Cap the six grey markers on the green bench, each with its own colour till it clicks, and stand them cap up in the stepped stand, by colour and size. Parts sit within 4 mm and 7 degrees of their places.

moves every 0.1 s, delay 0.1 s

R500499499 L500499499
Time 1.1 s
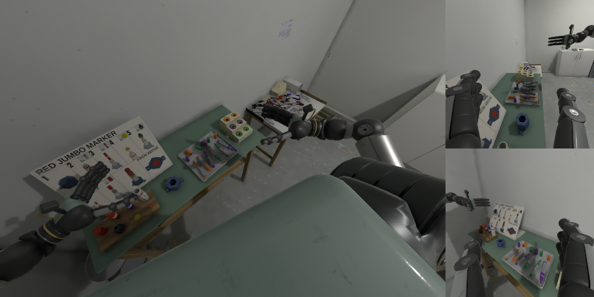C555 R540601346402506517517493598126t500425645i523574647m500574647r477574647e619606259 L417610295558507581580514441126t500576645i523426647m500426647r477426647e398607164

R500496499 L500496499
R500489499e500491500 L500489499e500491500
R500482499e500482500 L500482499e500482500
R500477499e500478500 L501477499e500478500
R500477498e500479500 L501477499e500479500
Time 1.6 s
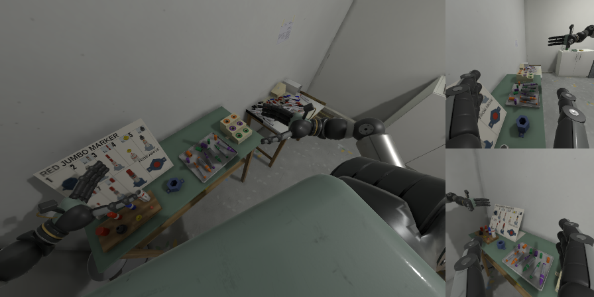C555 R540600346402507517517493598126t500425645i523574647m500574647r477574647e619607259 L417609295558507581580514441126t500576645i523426647m500426647r477426647e398608164

R500481499e500480499 L500481499e500480500
R501489499e500484499 L500489499e501485500
L500496499
R500499499
hold
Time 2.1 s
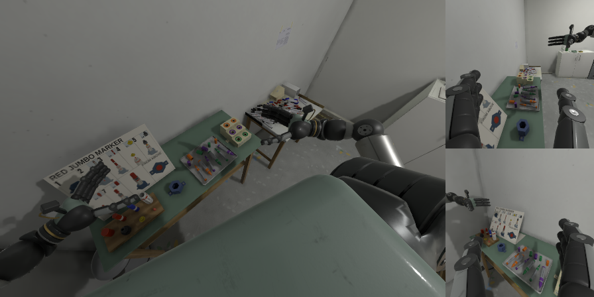C555 R540602346402507517517493598126t500425645i523574647m500574647r477574647e619605259 L417611295558507581580514441126t500576645i523426647m500426647r477426647e398607164

hold
hold
B502497500
B506486500
B513472501
B519460501
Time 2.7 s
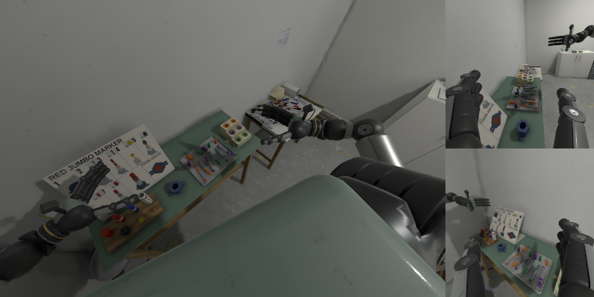C555 R541601347402507517517493598126t500425645i523574647m500574647r477574647e620606260 L418610296558506581580514441126t500576645i523426647m500426647r477426647e400607165

B523452501
B524449500
B523452501
B520460501
B514471501
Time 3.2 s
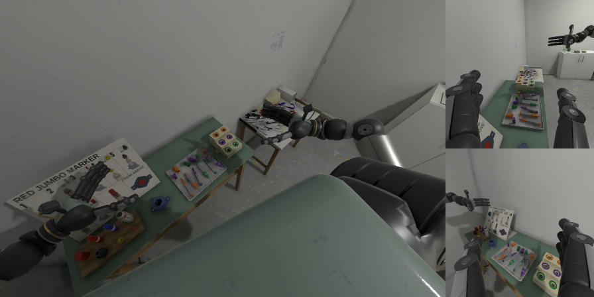C555 R540602346402506517517494598126t500425645i523574647m500574647r477574647e618605257 L417610295558507581580515441126t500576645i523426647m500426647r477426647e397607162

B508484500
hold
hold
hold
hold
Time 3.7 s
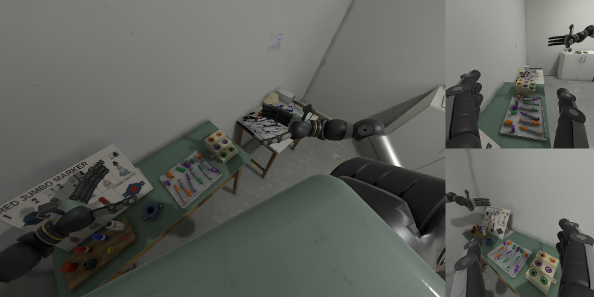C555 R540601346402507517517493598126t500425645i523574647m500574647r477574647e619606258 L417610295558507581580515441126t500576645i523426647m500426647r477426647e398607163

hold
hold
hold
hold
hold
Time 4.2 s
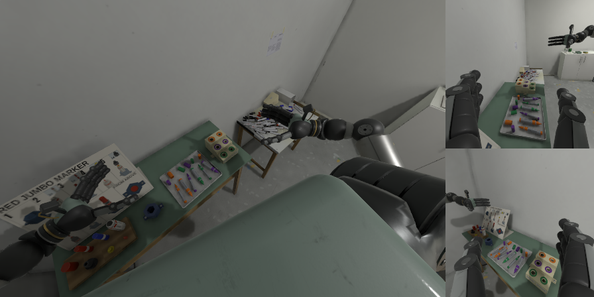C555 R540601346402506517517493598126t500425645i523574647m500574647r477574647e619605258 L417610295558507581580514441126t500576645i523426647m500426647r477426647e398607163

hold
Li500498499r500498499
Li500491496r500491496
Li500483491r500483491
Li500481489r500481489
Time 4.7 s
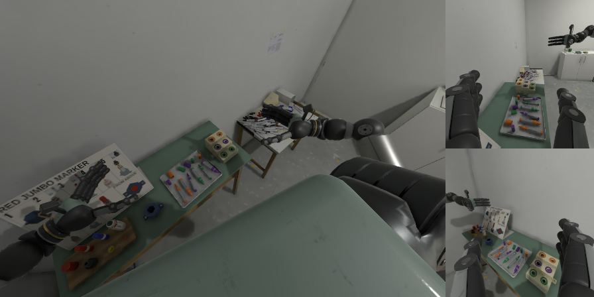C555 R540601346402507517517493598126t500425645i523574647m500574647r477574647e619606259 L417610295558507581580514441126t500576645i523424646m500426647r477424646e398607164

Li500480487r500480487
Li500486490r500486490
hold
hold
Li500498498r500498498
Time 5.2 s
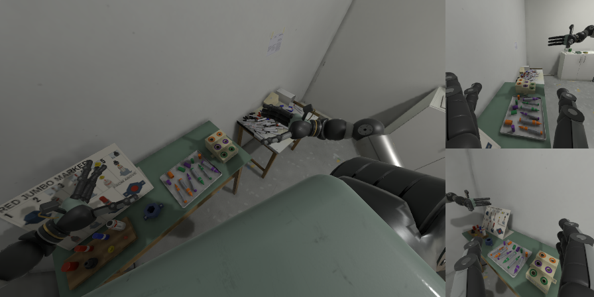C555 R540601346402507517517493598126t500425645i523574647m500574647r477574647e619606259 L417610295558507581580514441126t500576645i523399631m500426647r477399631e398607164

R503501501504500498500t500503500i500497500m500497500r500497500 L503502497500500505500t500496500i500498498m500504500r500498498
R507505504512500494500t500507500i500493500m500493500r500493500 L507506494500501514500t500493500m500507500
R505512505521500489500t500510500i500490500m500490500r500490500 L511515497499502524500t500490500m500510500
R497521504528499485500t500511500i500490500m500490500r500490500 L514526506499504534500t500490500m500510500
R488528502531497483500t500509499i500490499m500490499r500490499 L513530513498506535500t500491500i500498498m500510500r500498498
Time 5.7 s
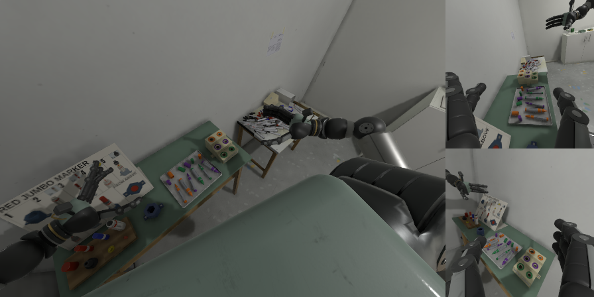C555 R542606349403514520515469594114t500433646i523565647m500565647r477565647e621603260 L421616295556523580572535440115t500567645i523399631m500435647r477399631e396604163

R481530501530496483500t500507500i500490500m500490500r500490500 L509528515498506529500t500492500m500510500
R477530499528496484500t500506500i500489500m500489500r500489500 L506524515498506523500t500494500m500511500
R476530496528495484500t500506500i500489500m500489500r500489500 L506521513498506520500t500494500m500511500
R476529495526494484500t500507500i500489500m500489500r500489500 L505518512498506517500t500494499m500511500
R475528495525493484500t500508499i500489500m500489500r500489500 L504517511498506516500t500493499m500511500
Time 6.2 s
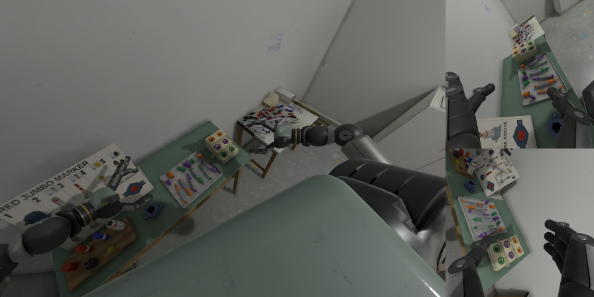C555 R531623348408532524490423563088t500443646i523549647m500549647r477549647e623601260 L425631303547551572540561431089t500557646i523400631m500451647r477400631e384602176

R474527495524493484500t500508499i500489500m500489500r500489500 L504517512498506515500t500492499m500511500
R474527495522492485500t500509500i500488500m500488500r500488500 L505517513497506515500t500491500m500512500
R475526495521492485500t500510500i500488500m500488500r500488500 L504518514497507515500t500491500m500512500
R476524495519492486500t500510500i500488500m500488500r500488500 L504518515497508515500t500491500m500512500
R477522494518492487500t500510500i500488500m500488500r500488500 L504520516496509515500t500491500m500512500
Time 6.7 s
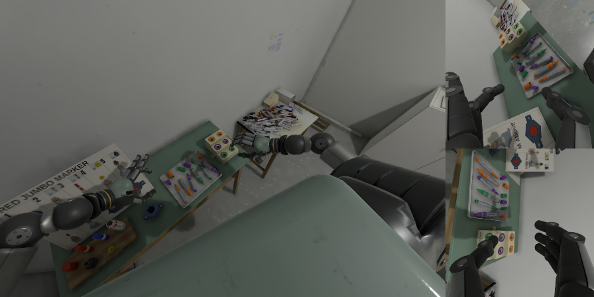C555 R516639346416547528459412524060t500454645i523532647m500532647r477532647e621602265 L427641311538567564512565425061t500546645i523400631m500467647r477400631e380606192

R477521494517492488500t500510500i500494500m500494500r500494500 L505521517496510516500t500491500m500506500
R478520494515491488500t500511500i500495500m500495500r500495500 L504523519496511517500t500490500m500505500
R477521494515491487500t500512500 L504525522495512518500t500489500
R477521494515491487500t500512500 L504526524494513518500t500488500
R476520494515490487500t500507498i500495499m500495499r500495499 L504529526492515518500t500495500m500502500e507496557
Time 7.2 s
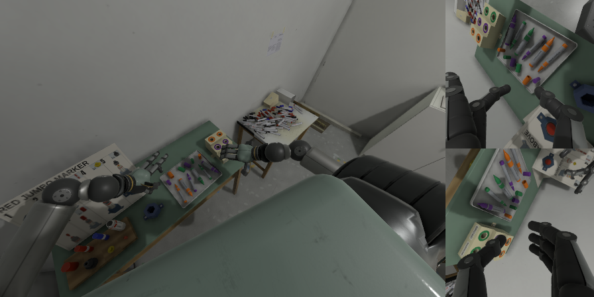C555 R503651344424557531437423489036t500469645i523523647m500523647r477523647e616608272 L429655322526582551476557421039t500533645i523400631m500477647r477400631e382612216

R475520494515489487500t500501500i500499500m500499500r500499500 L503528526492515517500t500493498i500499499m500512496r500499499e503486558
R473521493515488486500t500502500 L501527526492515516500t500498500i500498498m500501500r500498498e504482556
R472521491515488486500t500505499i500499499m500499499r500499499 L499525524492514514500t500495500m500498500e511487550
R470520490515487485500t500514496i500494498m500494498r500494498 L498523523493513513500t500493498i500498498m500505498r500498498e518491544
R469519489514486485500t500502500i500501500m500501500r500501500 L498521522494512511500t500497500i500496496m500497500r500496496
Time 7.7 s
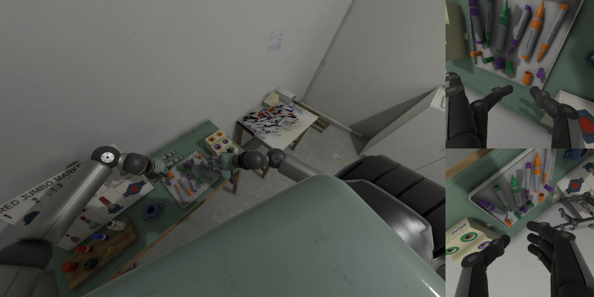C555 R489663340433567532427449455027t500476644i523520646m500520646r477520646e605618277 L430670336512594532440532426028t500526645i523401632m500480646r477401632e387606245

R470515490513486486500 L497518520494510508500i500496496m500497501r500496496
R474511491511489488500 L496514516495507506500i500497498r500497498
R480506492508492491500 L497511510497505504500
R488502493505495495500 L498507505499503503500i500496497r500496497
R495500496502498498500 Li500498498r500498498
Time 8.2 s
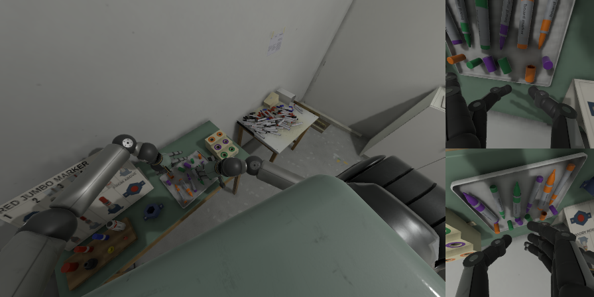C555 R475670336442574534430476432026t500477645i523521646m500521646r477521646e591625282 L428680345504598522427517434028t500524645i523399631m500478647r477399631e396602261

hold
R501499499 Li500499499r500499499
hold
hold
hold
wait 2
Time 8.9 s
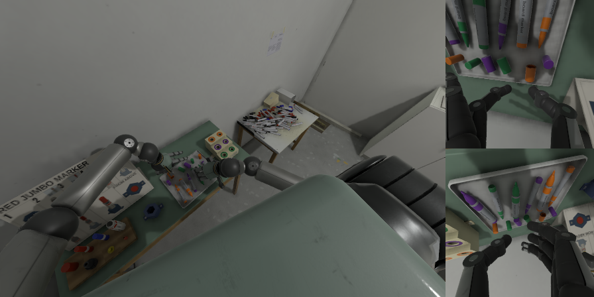C555 R474670335442575534431477431027t500477645i523521646m500521646r477521646e590626283 L428680345503598522426517435028t500524645i523398630m500478647r477398630e397602262

R500499498 L501498498
hold
hold
hold
L497507497496500499500
L494514495492500498500
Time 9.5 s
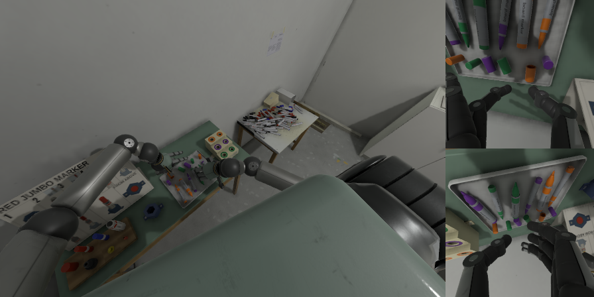C555 R474670335442575534431477431027t500477645i523521646m500521646r477521646e590626283 L428680345503598521426516434028t500524645i523398630m500478647r477398630e396602262

L494516496491499499500
L496516497492499499500
L498516497494500499500
L498516497495500499500
L499513498497500500500
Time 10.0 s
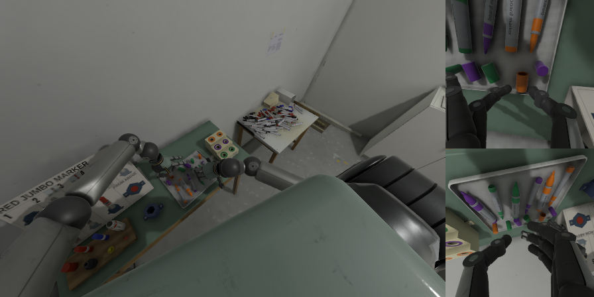C555 R474670335442575534431477431027t500477645i523521646m500521646r477521646e590626282 L425690343505600507427508432028t500524645i523398630m500478647r477398630e403601268

L500510499499500500500
L500508499
L500507498
L500505499
L501502499
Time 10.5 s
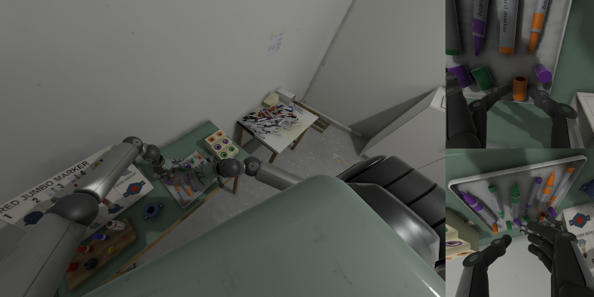C555 R474670335442575534431477431027t500477645i523521646m500521646r477521646e590626282 L425695343506600504427507432028t500524645i523398630m500478647r477398630e406601270

hold
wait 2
Lt500497500i500499499m500504500r500499499
Lt500496500m500505500
Lt500496500m500505500
Lt500496500m500505500
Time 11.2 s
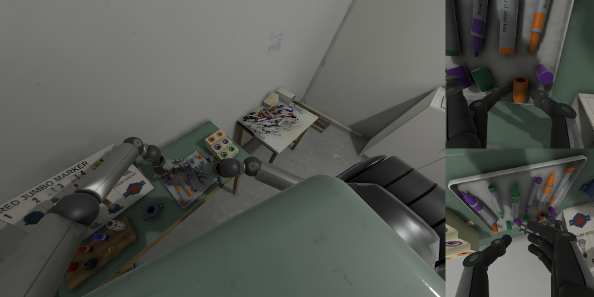C555 R474670335442575534431477431027t500477645i523521646m500521646r477521646e590626282 L425696343506600505427507432024t500522645i523399631m500481647r477399630e407601270

Lt500496499m500507498
Lt500486494i500501501m500523489r500501501
Lt500476488i500504503m500536478r500504503
Lt500472486i500507506m500539475r500507506
R503498500 L500493499i500507505m500539476r500507505
